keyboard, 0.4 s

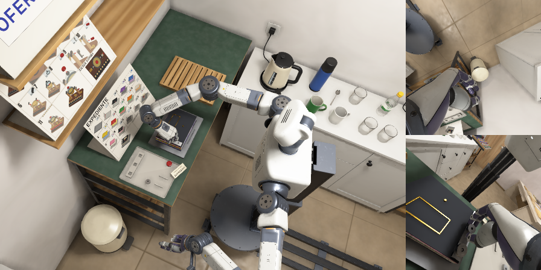R -19 1611 801, 2 100 -2, 95 -2 -31, 19, tips 15 30 125, 24 63 125, 7 64 125, -10 40 66, -22 39 60. L -22 1544 249, -93 31 19, -31 -95 4, 10, tips 15 -34 124, 24 -59 125, 7 -60 125, -10 -40 66, -21 -39 59. Camera 1703, 9 89 45, 100 -10 0

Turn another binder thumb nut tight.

R> d1 f1 w1 e48 x18 thumb 2 12 -5 index -1 -7 -2 middle -1 -7 -3 ring 0 0 -4 little 0 0 -3 L> x1
